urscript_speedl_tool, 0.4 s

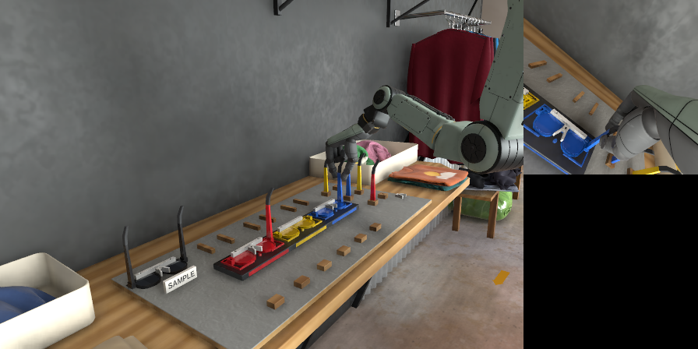R 221 314 1138, -5 99 9, -78 -9 62, 2, tips 22 41 148, 21 71 151, 8 54 76, -14 51 67. Base. Camera 436, -1 26 97, 100 5 0

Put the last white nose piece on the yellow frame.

speedl(in_tool([0.000, 0.000, 0.000, 0.00, 0.00, 0.00]), a=5)
rq_move(220)
set_thumb([-0.005, -0.014, 0.001])
set_index([-0.002, 0.014, -0.001])
set_middle([0.000, 0.000, 0.021])
set_ring([0.002, -0.004, 0.022])
set_base([0.000, 0.000, 0.000])
